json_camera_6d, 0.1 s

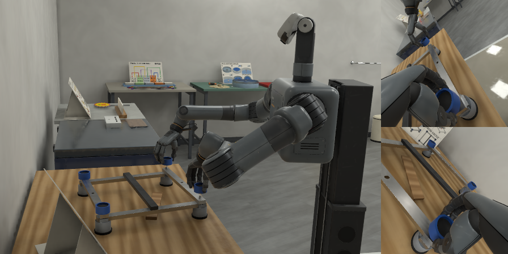R -108 151 2006, -3 98 22, -78 11 -62, 44, tips 17 19 123, 27 80 125, 6 79 124, -15 73 121. L 40 229 1653, -4 98 17, 39 17 -90, 44, tips 17 -16 124, 26 -77 125, 6 -77 125, -15 -71 121. Base. Camera 712, 3 -98 -22
{"right": {"position": [-0.108, 0.151, 2.006], "rotation": [0.627, 0.188, -0.756, -0.778, 0.113, -0.618], "gripper": 0.044, "thumb": [0.017, 0.019, 0.123], "index": [0.027, 0.080, 0.125], "middle": [0.006, 0.079, 0.124], "ring": [-0.015, 0.073, 0.121]}, "left": {"position": [0.040, 0.229, 1.653], "rotation": [0.920, -0.035, 0.391, 0.391, 0.170, -0.905], "gripper": 0.044, "thumb": [0.017, -0.016, 0.124], "index": [0.026, -0.077, 0.125], "middle": [0.006, -0.077, 0.125], "ring": [-0.015, -0.071, 0.121]}, "base": [0.000, 0.000, 0.000]}

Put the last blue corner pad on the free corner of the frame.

{"right": {"position": [-0.107, 0.150, 2.006], "rotation": [0.627, 0.199, -0.753, -0.778, 0.109, -0.618], "gripper": 0.029, "thumb": [0.018, 0.036, 0.120], "index": [0.026, 0.068, 0.124], "middle": [0.006, 0.072, 0.124], "ring": [-0.015, 0.073, 0.121]}, "left": {"position": [0.041, 0.233, 1.662], "rotation": [0.920, -0.038, 0.390, 0.390, 0.173, -0.904], "gripper": 0.029, "thumb": [0.019, -0.029, 0.121], "index": [0.026, -0.069, 0.124], "middle": [0.006, -0.072, 0.124], "ring": [-0.015, -0.071, 0.121]}, "base": [0.000, 0.000, 0.000]}
